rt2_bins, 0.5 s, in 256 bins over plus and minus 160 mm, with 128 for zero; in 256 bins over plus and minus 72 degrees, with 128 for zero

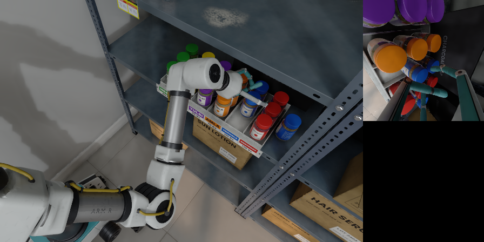R 738 -379 903, 65 -30 -70, 51 -52 69, 82, tips 0 54 154, 25 14 200, -52 30 199. Base. Camera 183 -520 1573, 40 33 -85, 63 -77 0

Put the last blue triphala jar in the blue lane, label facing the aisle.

0 125 57 129 129 131 116 134 128 128 128 128 128 128 128 128 128 128 128 128
